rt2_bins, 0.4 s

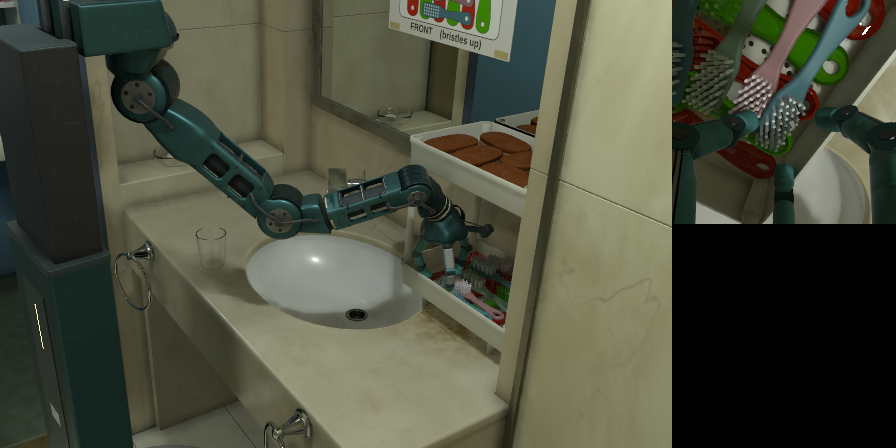R 558 -349 106, 11 -6 -99, -99 10 -11, 56, tips 0 -34 152, 33 19 153, -33 19 153. Base. Camera -467 -1214 855, 58 69 -43, 78 -63 3

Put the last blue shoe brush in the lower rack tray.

0 127 129 137 120 117 128 167 128 128 128 127 128 128 133 125 127 128 128 128
